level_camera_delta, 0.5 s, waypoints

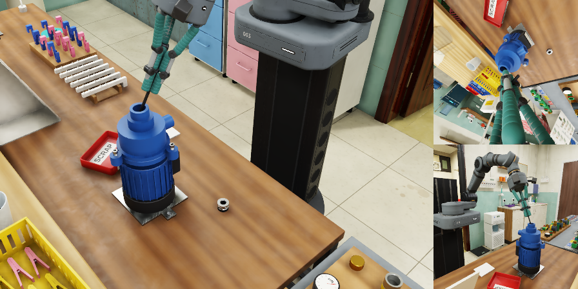R -115 452 710, -38 89 -25, 64 45 62, 4. Base. Camera 732, 1 64 77, 100 -1 0

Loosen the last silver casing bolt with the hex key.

R494512497500500500529 B500500500
